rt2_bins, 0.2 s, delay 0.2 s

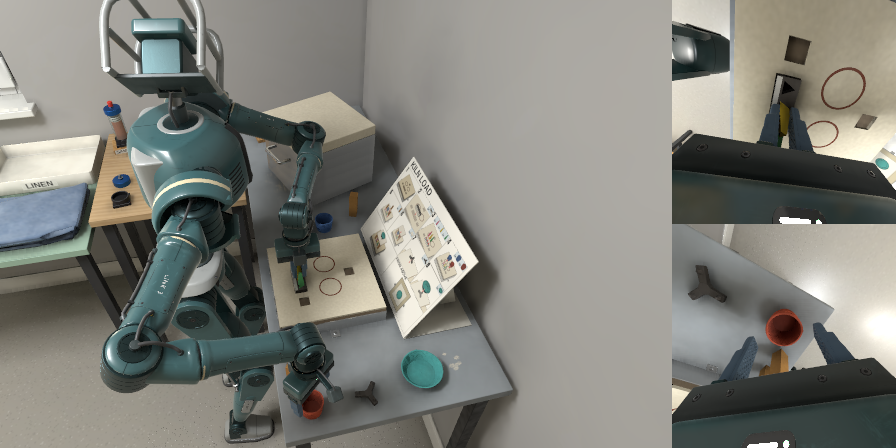R 225 -484 75, 1 0 -100, -76 -66 -1, 78. L 253 -143 91, 0 1 -100, 100 1 0, 14. Base. Camera 176 -957 1038, 16 71 -69, 98 -21 0

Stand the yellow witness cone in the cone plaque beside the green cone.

0 128 128 128 128 128 128 74 128 128 128 128 128 128 234 128 128 128
